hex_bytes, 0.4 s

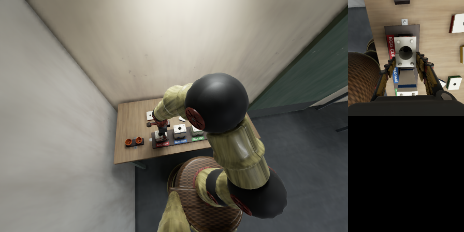R -70 800 308, 0 100 0, -17 0 99, 57. Camera 1722, 0 87 49, 100 0 0

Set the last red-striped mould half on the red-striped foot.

8017FE85B800800800A3B
